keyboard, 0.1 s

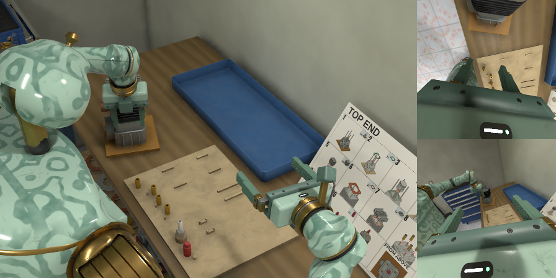R 111 720 770, -44 7 90, 90 9 43, 110. L -218 918 1181, -2 99 15, 99 0 11, 58. Base. Camera 1109, 0 64 77, 100 1 0

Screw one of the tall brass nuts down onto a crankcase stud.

L> d2 f19 s12 k1 q10 x30
